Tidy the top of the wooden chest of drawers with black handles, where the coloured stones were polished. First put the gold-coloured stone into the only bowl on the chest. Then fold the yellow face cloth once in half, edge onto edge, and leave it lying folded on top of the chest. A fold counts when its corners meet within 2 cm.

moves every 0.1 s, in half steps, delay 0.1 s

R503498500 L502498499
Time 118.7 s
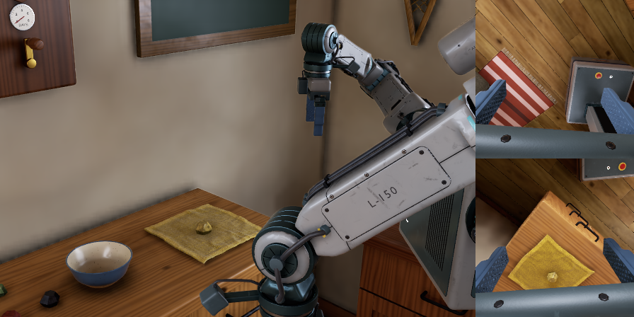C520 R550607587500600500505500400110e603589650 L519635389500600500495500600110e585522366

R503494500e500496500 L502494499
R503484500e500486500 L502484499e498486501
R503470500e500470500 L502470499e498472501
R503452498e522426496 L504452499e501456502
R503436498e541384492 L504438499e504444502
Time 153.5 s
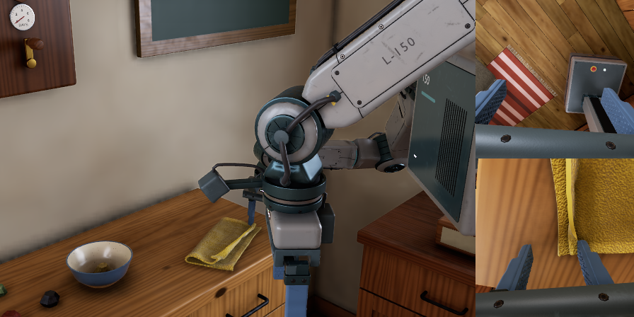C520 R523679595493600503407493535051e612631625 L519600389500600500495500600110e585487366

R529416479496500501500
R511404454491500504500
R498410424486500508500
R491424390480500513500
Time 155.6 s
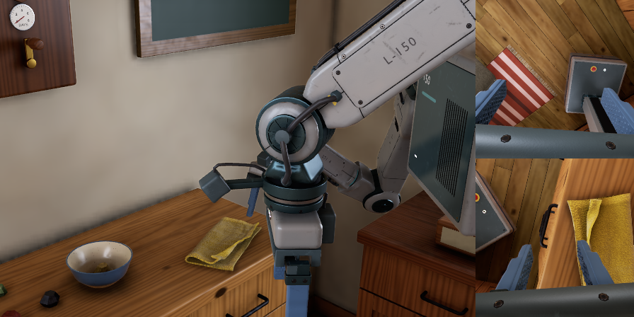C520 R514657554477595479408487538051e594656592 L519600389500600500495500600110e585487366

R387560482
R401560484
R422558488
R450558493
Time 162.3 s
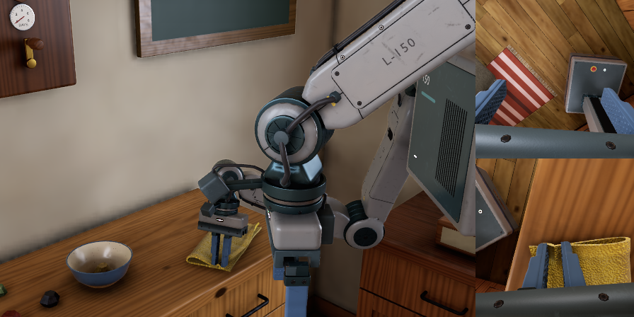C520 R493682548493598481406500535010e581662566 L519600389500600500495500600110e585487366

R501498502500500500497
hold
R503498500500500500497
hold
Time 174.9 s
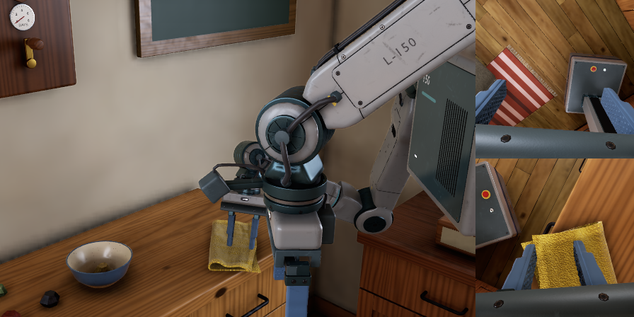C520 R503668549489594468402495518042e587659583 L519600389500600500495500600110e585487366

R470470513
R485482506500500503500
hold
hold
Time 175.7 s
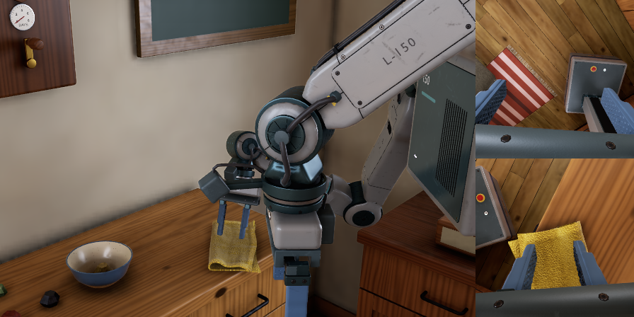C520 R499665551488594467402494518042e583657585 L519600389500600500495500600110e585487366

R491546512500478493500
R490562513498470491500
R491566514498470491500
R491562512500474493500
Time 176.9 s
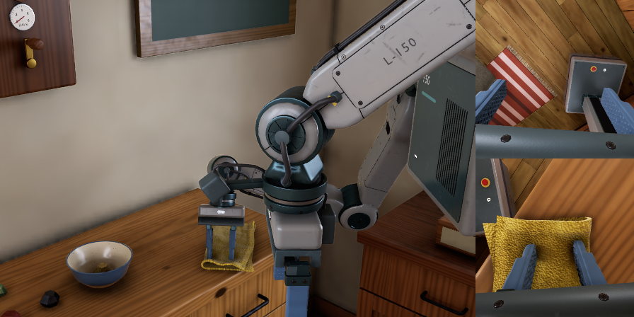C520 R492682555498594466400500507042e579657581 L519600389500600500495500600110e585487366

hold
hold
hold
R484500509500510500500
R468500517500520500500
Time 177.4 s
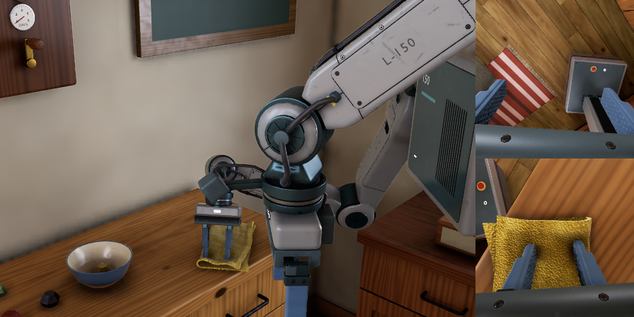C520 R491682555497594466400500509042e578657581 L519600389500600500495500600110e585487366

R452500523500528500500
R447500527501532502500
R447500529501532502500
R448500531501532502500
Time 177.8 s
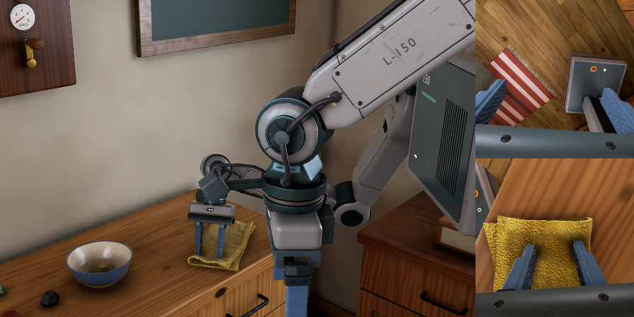C520 R482682559492594467403500525042e574655582 L519600389500600500495500600110e585487366

R449498533500532500500
R451498534500532500500
R455498533500530500500
R460496530501526502500
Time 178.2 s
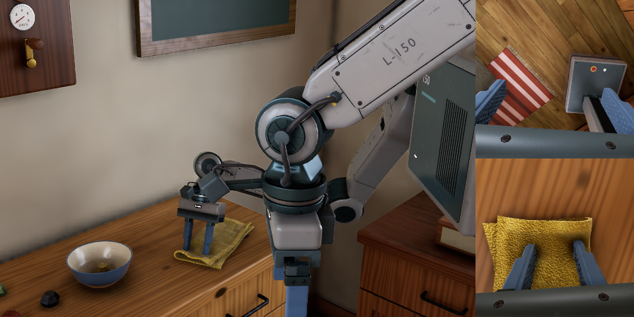C520 R475682563487594468408501540042e570653584 L519600389500600500495500600110e585487366

R475480521500518503500
R493458508
R518434491497504502500
R542418476495502504500
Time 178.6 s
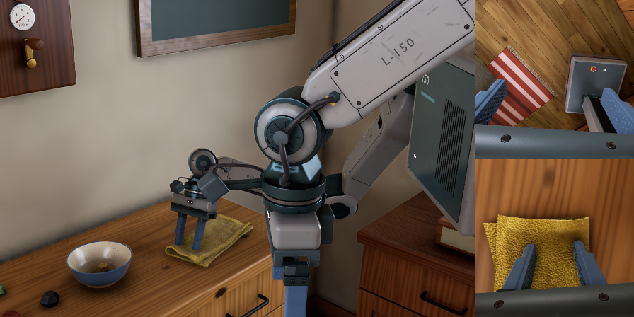C520 R471679566483594470413500549042e568652586 L519600389500600500495500600110e585487366

R565412460495500504500
R581414448494500502500
R590418440494500502500
R590424440494500502500
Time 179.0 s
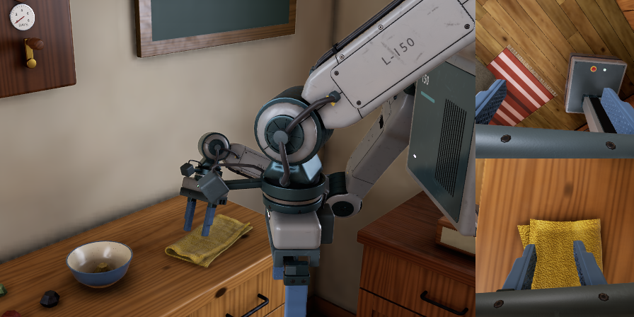C520 R483664559481593467413500549042e574653588 L519600389500600500495500600110e585487366

R579436449494500502500
R565448460
R541468475
R522482486
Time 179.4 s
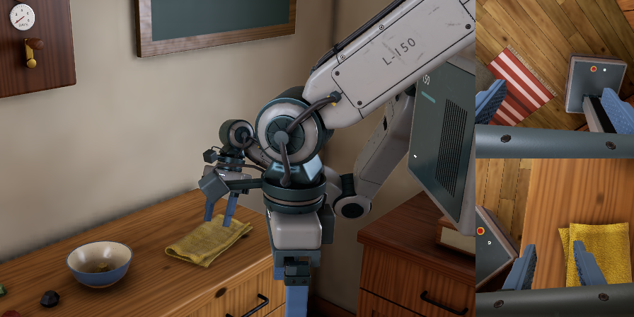C520 R493655552480592465413500549042e578654589 L519600389500600500495500600110e585487366

hold
hold
hold
R493516510503498498484
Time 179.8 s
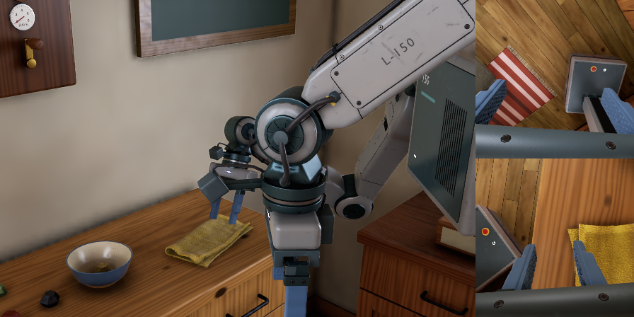C520 R494655551480592465413500549042e579654589 L519600389500600500495500600110e585487366

R481534521509500496500
R469554533514500492500
R464566539518500491500
R461572541520500490500
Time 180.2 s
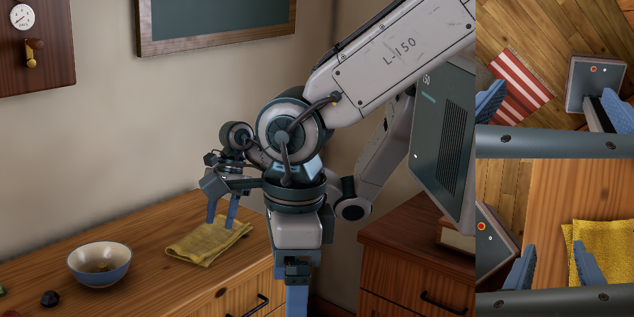C520 R490662555484594470413501549026e577655586 L519600389500600500495500600110e585487366

R461574541520500490500
R467568537518500491500
R476560528512500493500
R484550519509500496500
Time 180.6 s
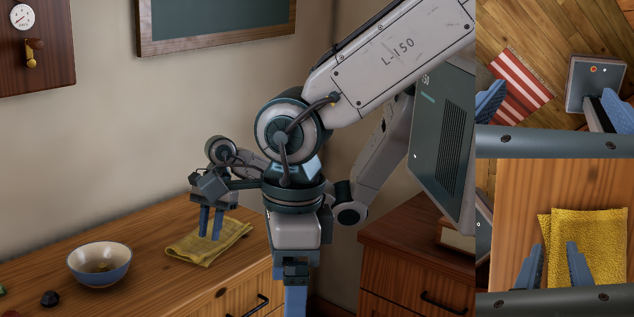C520 R484674561489597480413501549026e573656581 L519600389500600500495500600110e585487366

R493544510506500498500
R498540504
R501536502
R501524502
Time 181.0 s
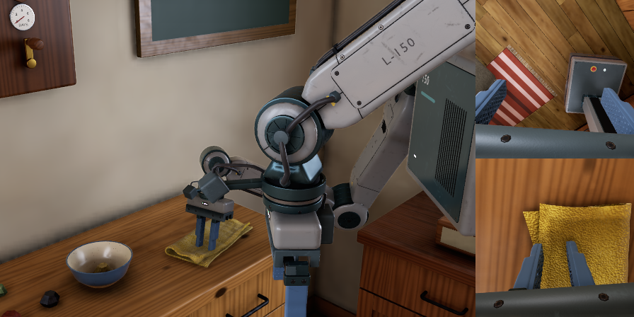C520 R483681562490598482413500549026e574657579 L519600389500600500495500600110e585487366

hold
R501502502
hold
hold
R501498502500500500496
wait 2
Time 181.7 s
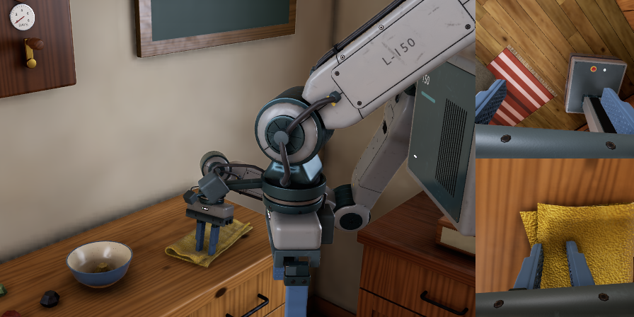C520 R483682562490598482413500549026e575657579 L519600389500600500495500600110e585487366

hold
R503498500500500500496
hold
R503498500500500500496
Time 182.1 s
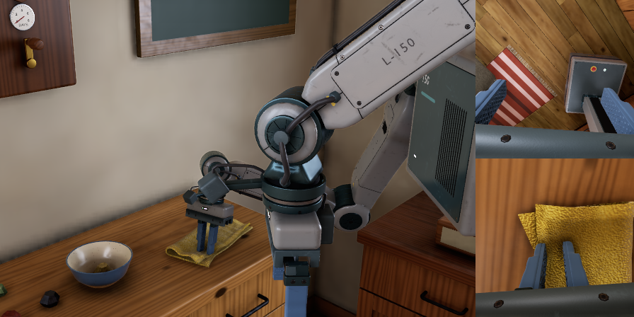C520 R483682562490598482413500549018e575657579 L519600389500600500495500600110e585487366

hold
R500500500500500500496
hold
R500498500500500500497
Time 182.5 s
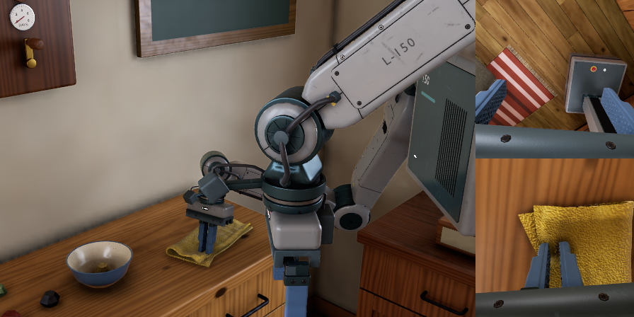C520 R483682562490598482413500549010e575657578 L519600389500600500495500600110e585487366

R503498500
R503498500498500501497
hold
hold
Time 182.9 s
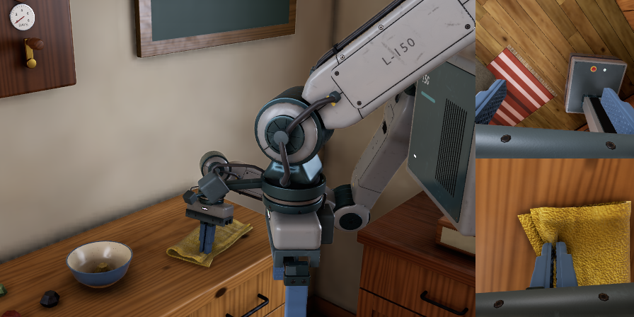C520 R483682562490598482413500549003e575657579 L519600389500600500495500600110e585487366

hold
hold
R501498502500500500506
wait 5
R501480504
R499460508
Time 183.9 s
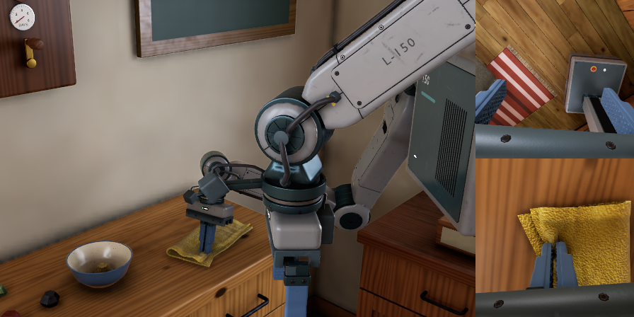C520 R483682562490598481413500549004e575657579 L519600389500600500495500600110e585487366

R500446513
R502444513
R504460509
hold
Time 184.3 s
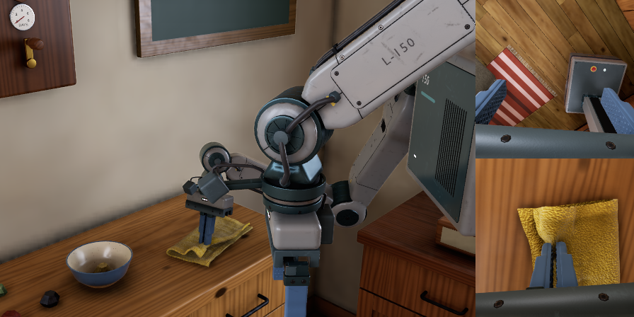C520 R483675564490598482413500549004e572655582 L519600389500600500495500600110e585487366

R502490503
hold
hold
hold
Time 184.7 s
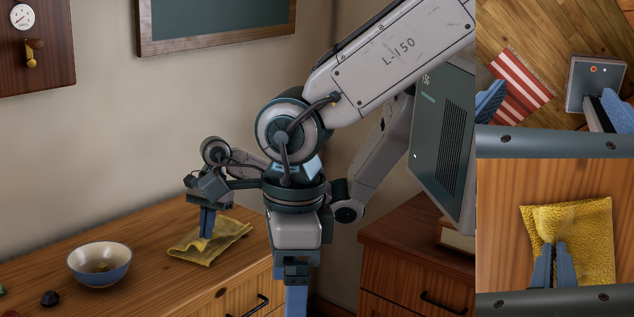C520 R483673565490598481413500549004e572654583 L519600389500600500495500600110e585487366

R506490508
R510480513
R511474519
R511476519
R510482513
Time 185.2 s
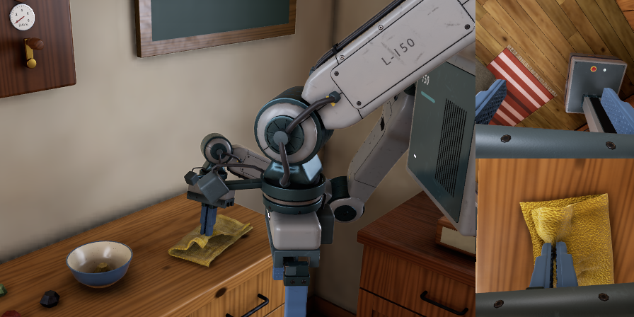C520 R484670566490598481413500549004e572653586 L519600389500600500495500600110e585487366

hold
hold
hold
hold
hold
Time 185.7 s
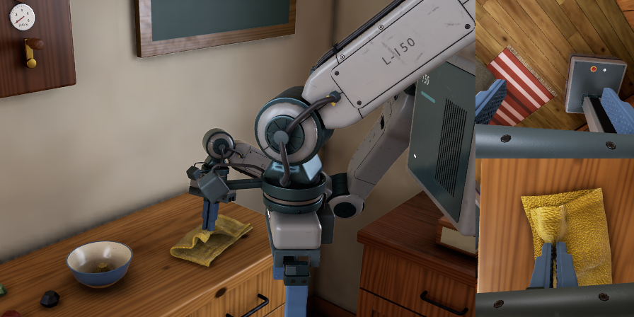C520 R485669568490598481413500549004e573653588 L519600389500600500495500600110e585487366

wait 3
R506508495
R510520490
R514530485
R512534483
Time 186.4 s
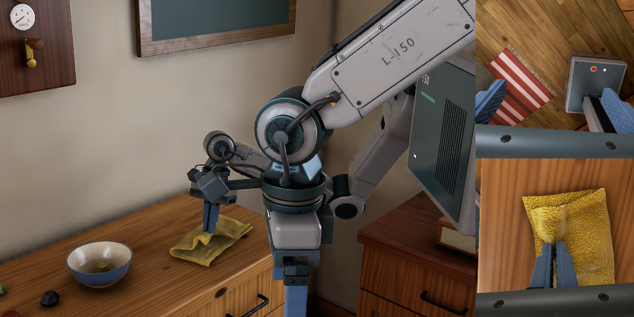C520 R486672566490598481413500549004e574654586 L519600389500600500495500600110e585487366

R511536484
R509538486
R506536488
R504532489
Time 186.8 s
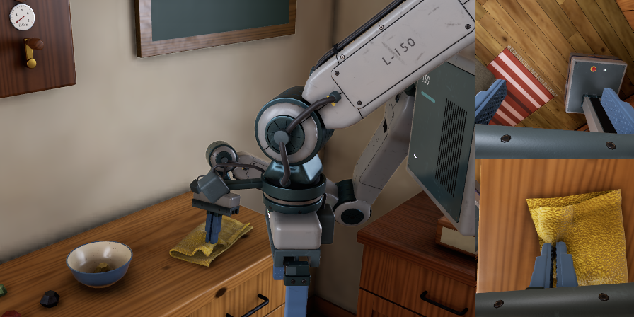C520 R487678564490598481413500549004e577656583 L519600389500600500495500600110e585487366

R502520493
hold
hold
hold
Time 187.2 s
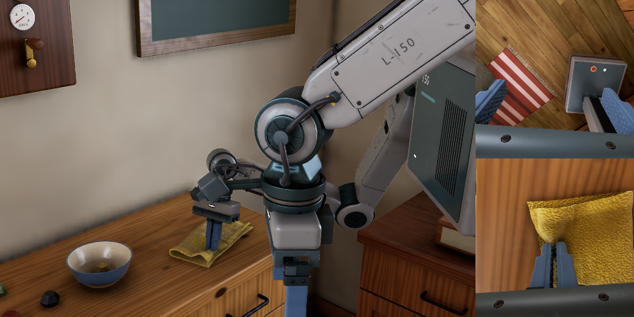C520 R487681563490598481413500549004e578657581 L519600389500600500495500600110e585487366

hold
hold
R503498500500500500515
hold
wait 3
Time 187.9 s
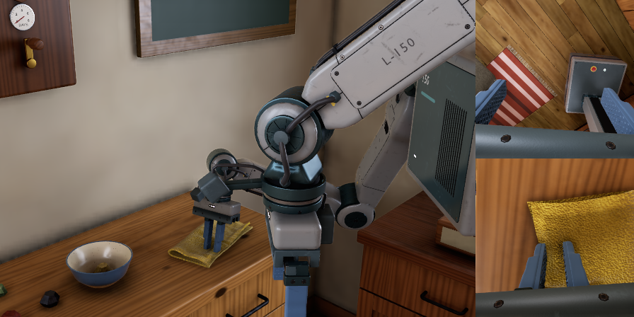C520 R487681563490598482413500549019e578657581 L519600389500600500495500600110e585487366

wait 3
R506478498
R512456493497500502540
R521428482490500510540
R531410467484502515540
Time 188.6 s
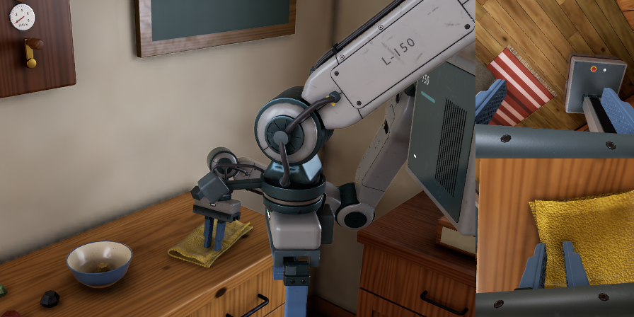C520 R489676562489597480413500549019e578656583 L519600389500600500495500600110e585487366

R538398444479502518540
R541396427479502515540
R537406425482500513540
R528426434484500509540
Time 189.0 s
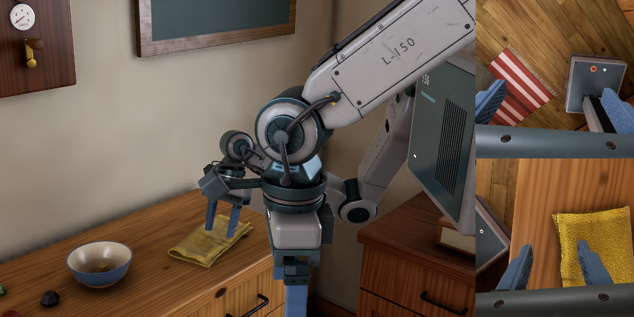C520 R494662554480594471413497550069e581656586 L519600389500600500495500600110e585487366

R518452457489500506531
hold
hold
hold
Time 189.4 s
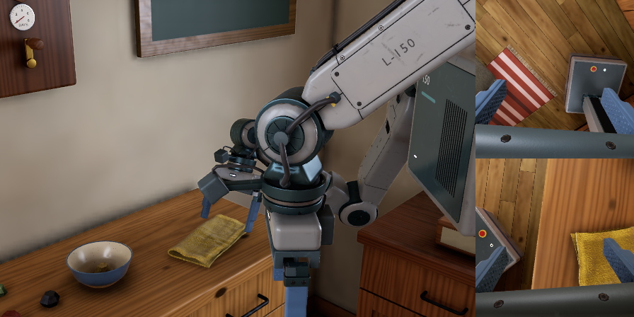C520 R496654547477591466414497550110e580657584 L519600389500600500495500600110e585487366

hold
hold
R506506525503500498460
R511516552509500496460
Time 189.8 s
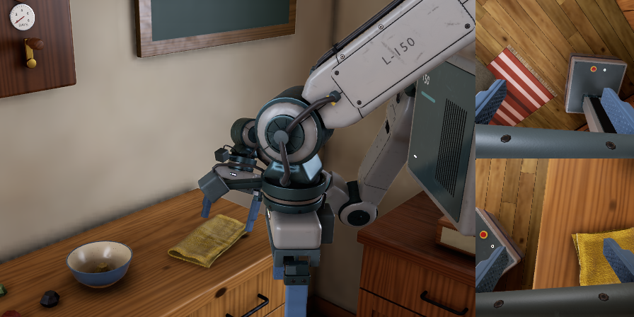C520 R496654547477591466414497550110e581656585 L519600389500600500495500600110e585487366

R517530587516500491460
R523538612519500489500
R527544630519500486500
R527544637521500485460
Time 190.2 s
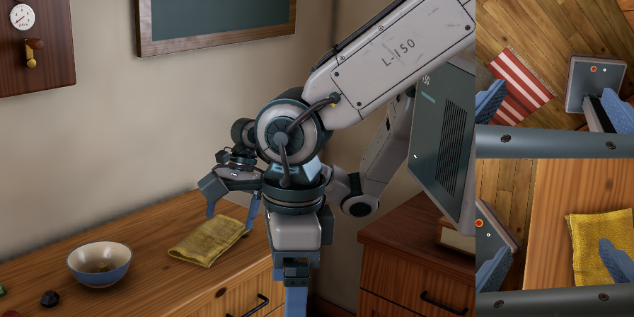C520 R499660563483595474413498550070e585651599 L519600389500600500495500600110e585487366

R527546637521500485460
R526544635524500485476
R527546630522502486500
R525544621520502487500
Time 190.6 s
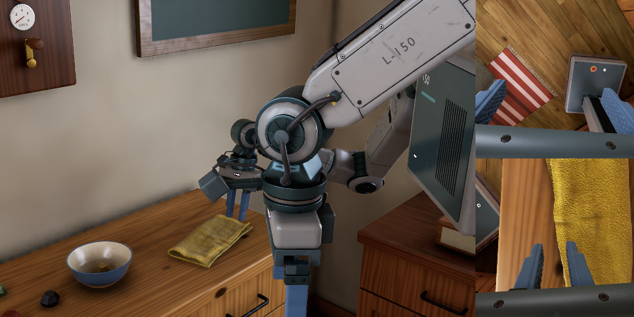C520 R503667582490598484413499550025e592641614 L519600389500600500495500600110e585487366

R520544597516500488500
R514542569511500492500
R510542540
R505542521
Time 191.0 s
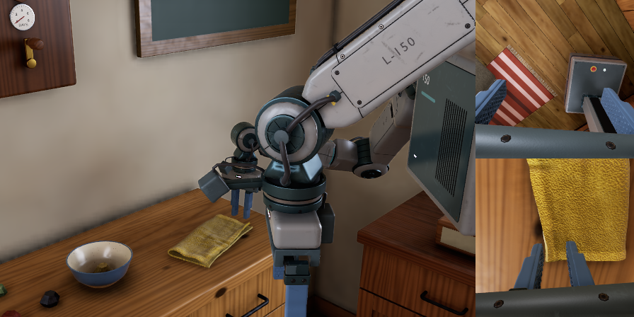C520 R505675597496600493413500550025e595637619 L519600389500600500495500600110e585487366

R504542509503500500500
R502538503
R503526500
hold
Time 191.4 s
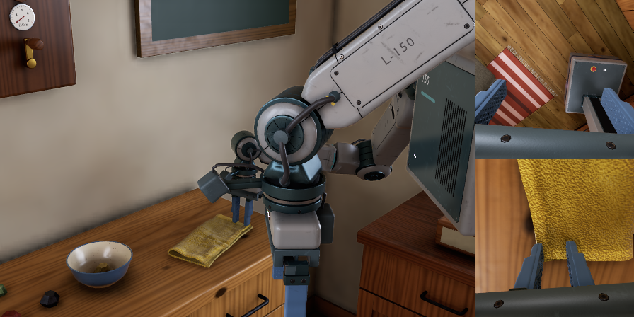C520 R506681599496600494413500550025e596639617 L519600389500600500495500600110e585487366

hold
hold
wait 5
R502498499500500500496
hold
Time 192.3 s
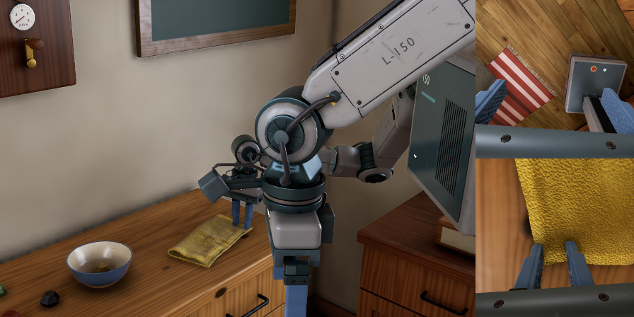C520 R506682598496600494413500550025e597640616 L519600389500600500495500600110e585487366

hold
R502498499500500500496
hold
R502498499500500500496
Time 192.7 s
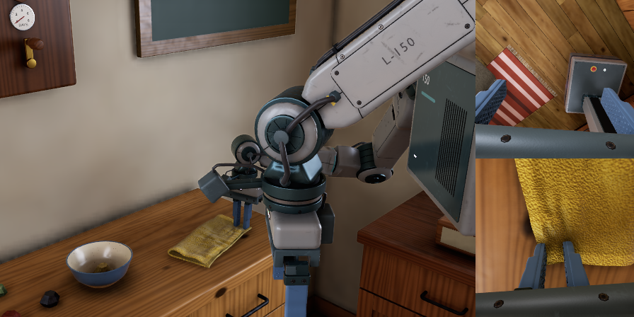C520 R506682598496600494413500550019e596640616 L519600389500600500495500600110e585487366

hold
R500498500500500500496
hold
R501498502500500500497
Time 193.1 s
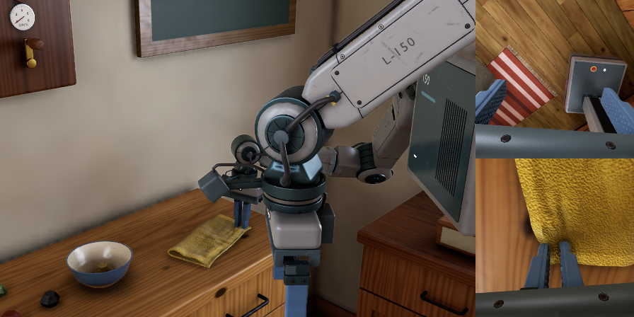C520 R506682598496600494413500550011e596640616 L519600389500600500495500600110e585487366

hold
R503500500500500500497
hold
hold
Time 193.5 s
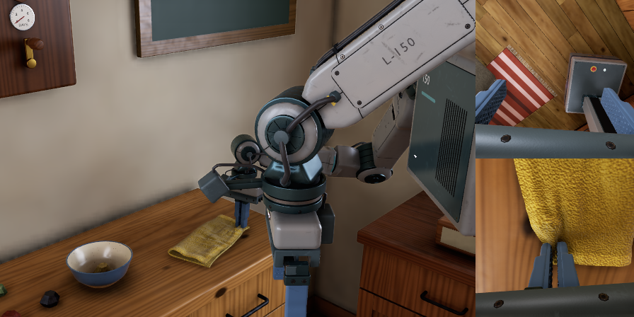C520 R506682598496600494413500550005e596640616 L519600389500600500495500600110e585487366

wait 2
R496484505500500500506
R492470509
R492468513
R500478513
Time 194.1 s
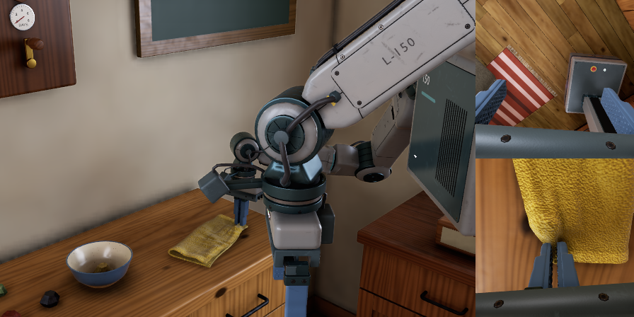C520 R504679600497600494413500550006e595639617 L519600389500600500495500600110e585487366

R507498510
R509514508500500500513
R509516506
hold
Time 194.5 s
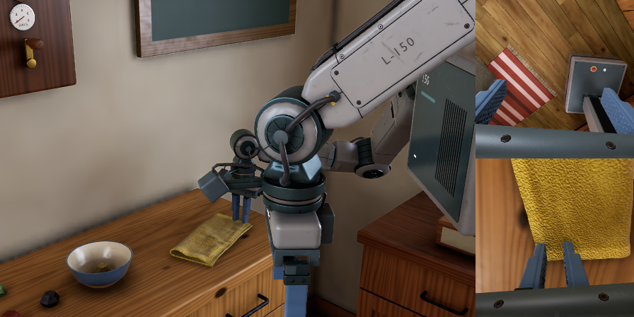C520 R505680601497600494413500550019e596638619 L519600389500600500495500600110e585487366

R503504500
hold
hold
hold
